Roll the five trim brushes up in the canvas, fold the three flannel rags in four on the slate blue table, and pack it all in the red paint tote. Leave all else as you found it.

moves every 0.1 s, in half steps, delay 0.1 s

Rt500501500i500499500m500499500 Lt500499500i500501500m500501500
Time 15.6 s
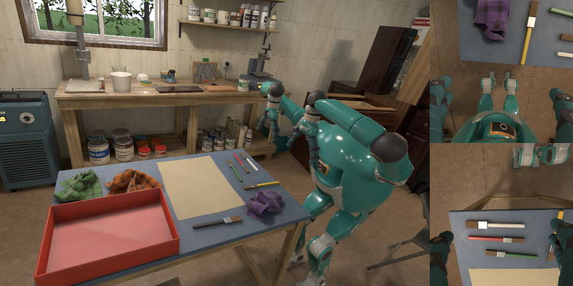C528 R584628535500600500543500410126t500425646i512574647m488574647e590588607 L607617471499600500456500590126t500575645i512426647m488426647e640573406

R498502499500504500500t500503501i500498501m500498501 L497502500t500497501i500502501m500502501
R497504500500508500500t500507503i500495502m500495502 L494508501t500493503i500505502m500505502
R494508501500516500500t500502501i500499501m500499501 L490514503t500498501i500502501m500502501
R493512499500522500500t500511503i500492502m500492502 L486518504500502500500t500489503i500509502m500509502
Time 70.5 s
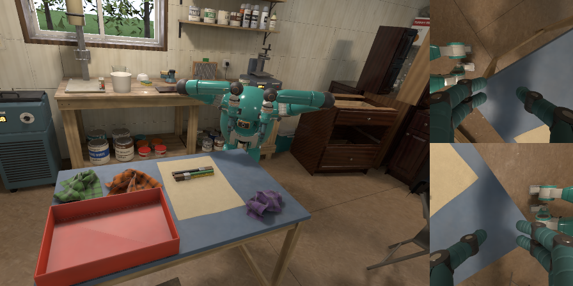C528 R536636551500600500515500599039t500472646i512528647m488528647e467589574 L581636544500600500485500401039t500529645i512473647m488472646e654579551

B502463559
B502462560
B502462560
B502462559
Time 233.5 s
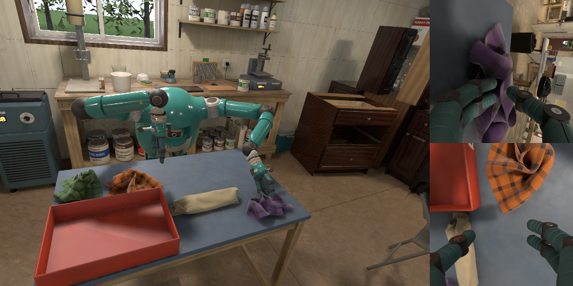C528 R457631460503600492458509590069t500456646i512542647m488543647e383592468 L579662451538550422522413455013t500516645i512486646m488486646e585608561

Lt500495500i500505500m500505500
Lt500495500i500505500m500505500
Lt500495500i500505500m500505500
Lt500495500i500505500m500505500
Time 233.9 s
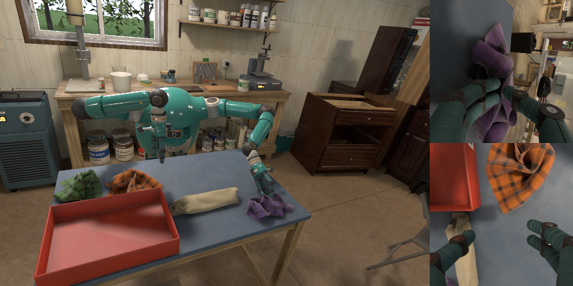C528 R457631460503600492458509590069t500456646i512542647m488543647e383592468 L579662451538550422522413455000t500509646i512492647m488492647e584608561

Lt500495500i500505500m500505500
Lt500495500i500505500m500506500
Lt500497498i500502499m500503498
Lt500489494i500508496m500510495
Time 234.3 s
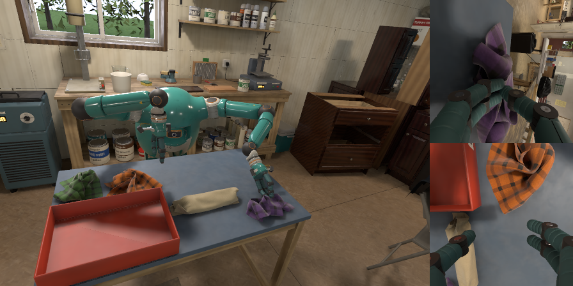C528 R457631460503600492458509590069t500456646i512542647m488543647e383592468 L579662451538550422522413455000t500506646i512497647m488494648e584608561

Lt500481490i500513493m500516492
Lt500479489i500515493m500518492
hold
Lm500516492
hold
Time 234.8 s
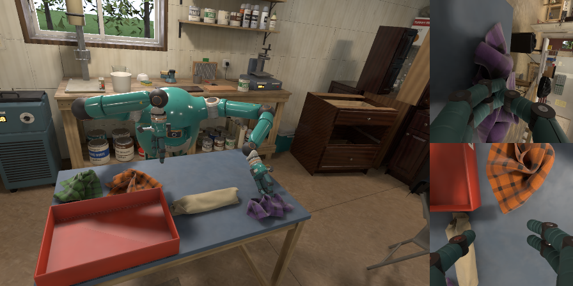C528 R457631460503600492458509590069t500456646i512542647m488543647e383592468 L579662451538550422522413455000t500499643i512497646m488503644e584608561

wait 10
L498498503502500501500
L495494509t500490494i500511494m500504497
L493488515502500501500t500503499i500499498m500493501
L491484518504500501500t500507502i500497500m500491503
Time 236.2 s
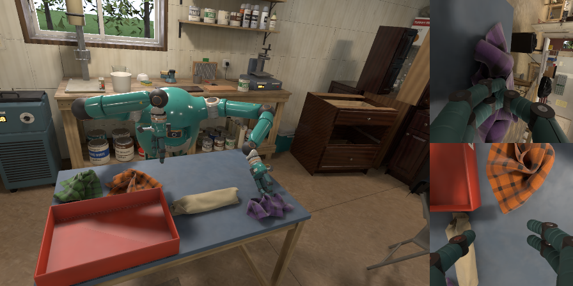C528 R457631460503600492458509590069t500456646i512542647m488543647e383592468 L578661452537551422522414455000t500499644i512497646m488504644e585608561

L490480515508500503500t500516502i500489501m500483503
L490478513512500504500t500509503i500496501m500489503
L491478508517500508500t500517503i500489501m500482504
L492478504523500510500t500512504i500497500m500485505
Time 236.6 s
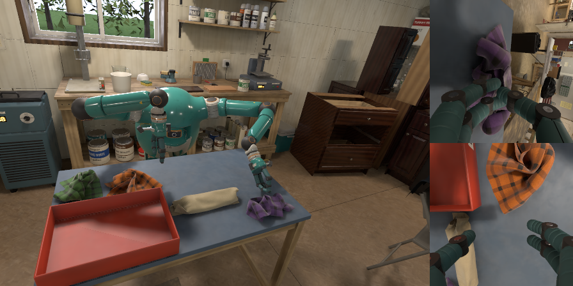C528 R457631460503600492458509590069t500456646i512542647m488543647e383592468 L576657455536555425524417450000t500503642i512490647m488502642e585604563

L492474501524500511500t500520504i500490500m500479505
L490472503524500511500t500506501i500498500m500492502
L489472501524500511500t500510500i500491500m500489500
L488472503524500511500t500503500i500497500m500495500e484470482
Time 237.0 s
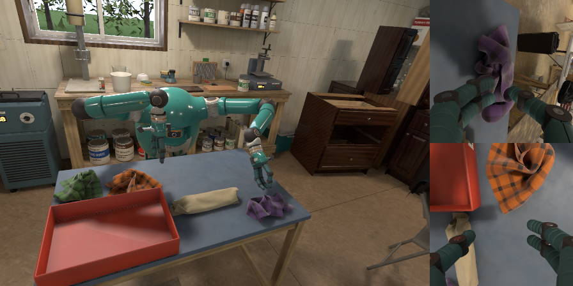C528 R457631460503600492458509590069t500456646i512542647m488543647e383592468 L574652456531570435530428437019t500519646i512483647m488484647e583599562

L488472503524500511500t500508500i500492500m500491500
L490472503525500510500t500503500i500497500m500496500
L490472503525500510500t500507500i500493500m500493500
L488472503523498510500t500503500i500496500m500497500
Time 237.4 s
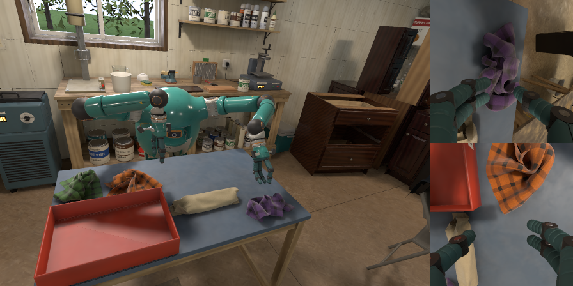C528 R457631460503600491458509590069t500456646i512542647m488543647e383592468 L571645457524584451536446424033t500526646i512476647m488475647e578593556

L490478503518498509500t500505500i500494500m500495500
L493486502515500507500
L497492500
hold
